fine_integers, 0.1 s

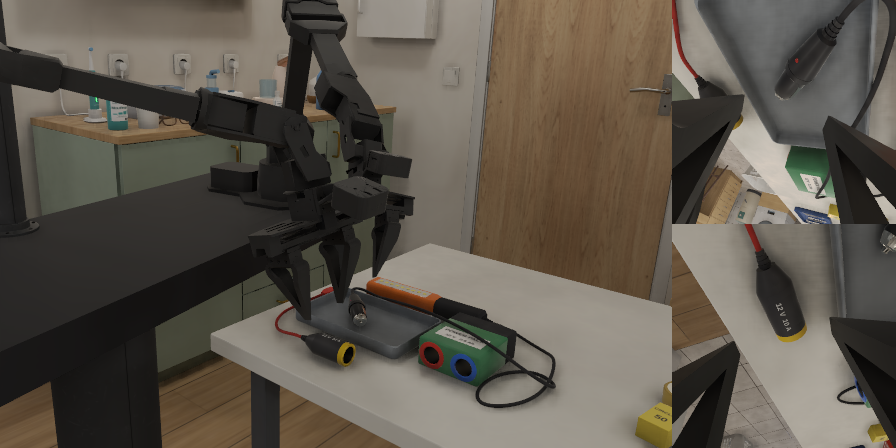R 450 -53 73, 26 0 -96, 22 97 6, 55. L 433 71 75, 24 -43 -87, 66 73 -18, 48. Camera 783 -650 371, -45 84 -28, 88 48 3
45003,-5342,7335,3380,28579,506,5498,43282,7060,7483,9239,25547,-4692,4845

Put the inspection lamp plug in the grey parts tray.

43775,-6800,10555,3415,28515,622,6480,42027,8241,10877,9323,25455,-4733,6251
